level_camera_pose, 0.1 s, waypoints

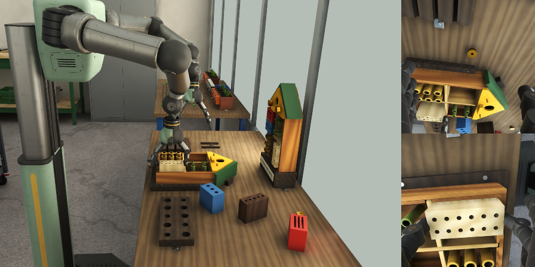R -95 558 1232, -2 100 0, -100 -2 -9, 87, tips 0 -56 145, 23 77 145, 0 49 146, -23 84 143. L -17 478 1531, 4 95 -30, 99 0 15, 126, tips 0 75 145, 23 -74 147, 0 -74 147, -23 -74 147. Base. Camera 659, 1 33 94, 100 -4 0
R476640558498600500400498491087t500500500i500500500m500500500r500500500 L496619633504595470599500515126t500500500i500500500m500500500r500500500 B500500500

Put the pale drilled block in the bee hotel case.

R476641558498600500400498491073t500529498m500461493r500504497 L496619633504595470599500514126i500501500
